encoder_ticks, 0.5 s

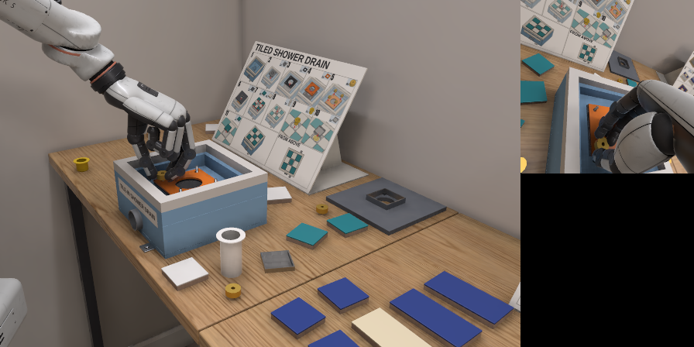R joints 29 -6 129 -60 53 74, 409 -308 100, -1 0 -100, 6 -100 0, 13, tips 21 45 177, 34 80 178, 8 79 178, -14 61 79, -31 60 72. Torso joints 458. Base. Camera -486 -464 492, 91 -4 -41, -3 -100 1
2374,1981,3519,1363,2650,2887,13,21,45,177,34,80,178,8,79,178,-14,61,79,-31,60,72,458,0,0,2048

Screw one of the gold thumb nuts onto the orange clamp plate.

2348,2210,3247,1350,3185,3181,0,23,58,174,33,75,176,8,72,174,-14,62,79,-30,59,72,458,0,0,2048
